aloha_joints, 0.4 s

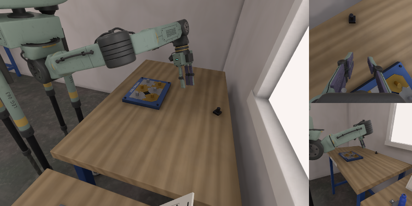R joints 0 110 -91 87 -90 97 -74, 699 359 96, 34 -14 -93, -34 -94 1, 40. Torso joints 617. Base. Camera 892 -337 461, -38 73 -57, 87 49 5
[0.002, 1.927, -1.583, 1.526, -1.575, 1.694, -1.299, 0.33, 0.617, 0.000, 0.000, 0.000]

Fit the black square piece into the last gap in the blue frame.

[0.089, 1.878, -1.574, 1.392, -1.645, 1.525, -1.825, 0.33, 0.617, 0.000, 0.000, 0.000]
